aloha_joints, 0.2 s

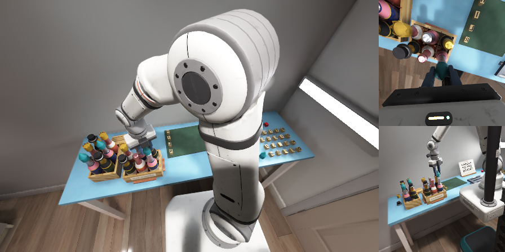R joints -44 12 123 0 45 19, 353 284 231, 0 0 -100, 43 -90 0, 33. Torso joints 496. Base. Head -8 49. Camera 1 139 765, 65 -9 -75, -14 -99 0
[-0.770, 0.207, 2.150, 0.001, 0.782, 0.327, 0.30, 0.496, 0.000, 0.000, 0.000, -0.140, 0.848]

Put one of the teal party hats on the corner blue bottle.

[-0.768, 0.215, 2.158, 0.002, 0.768, 0.325, 0.29, 0.496, 0.000, 0.000, 0.000, -0.141, 0.848]
